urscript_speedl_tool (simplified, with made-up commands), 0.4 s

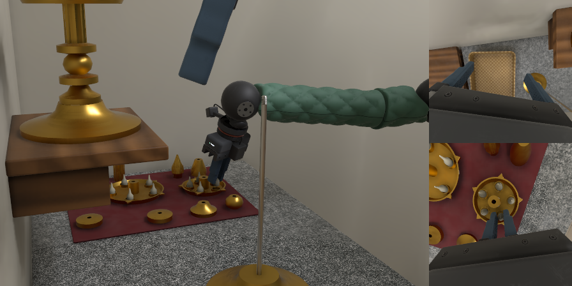R 5 401 1113, -26 94 23, 66 0 75, 14. L -13 50 411, -33 93 -13, -2 13 99, 110. Base. Camera 1205, 0 27 96, 100 0 0

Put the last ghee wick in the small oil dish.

right: speedl(in_tool([-0.009, 0.000, 0.023, 0.00, 0.00, 0.00]), a=5)
right: rq_move(225)
left: speedl(in_tool([0.000, 0.000, 0.000, 0.00, 0.00, 0.00]), a=5)
left: rq_move(0)
set_base([0.000, 0.000, 0.000])
